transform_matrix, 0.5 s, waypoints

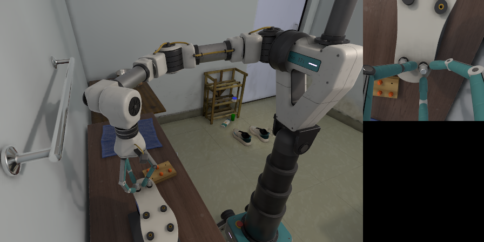R 596 12 179, 0 0 -100, 99 -15 0, 25, tips 0 -19 199, 17 9 199, -17 9 199. Base. Camera 585 476 701, -24 -81 -54, -96 29 0
matrix: 0.150 0.989 0.000 0.596 0.989 -0.150 0.000 0.012 0.000 0.000 -1.000 0.179; gripper: 0.025; thumb: 0.000 -0.019 0.199; index: 0.017 0.009 0.199; middle: -0.017 0.009 0.199
base: 0.000 0.000 0.000

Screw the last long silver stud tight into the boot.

matrix: -0.343 0.939 -0.001 0.596 0.939 0.343 0.002 0.013 0.003 0.000 -1.000 0.171; gripper: 0.014; thumb: 0.000 -0.014 0.199; index: 0.012 0.007 0.199; middle: -0.013 0.008 0.200
